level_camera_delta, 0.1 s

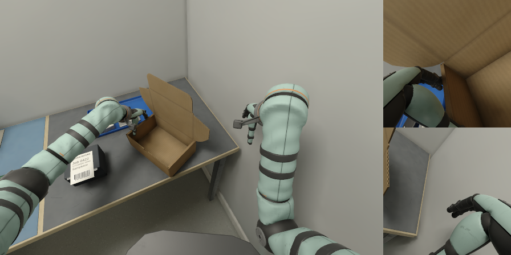R 168 410 333, 0 100 0, 7 0 100, 81, tips 13 -10 103, 18 89 104, 3 90 105. L -224 587 492, 0 100 -1, -38 0 -93, 81, tips 13 11 103, 17 -89 104, 3 -90 105. Base. Camera 656, 0 77 63, 100 0 0

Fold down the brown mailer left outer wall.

R500500500500500500500 L520500519501519500500t500499500i500500500 B500500500
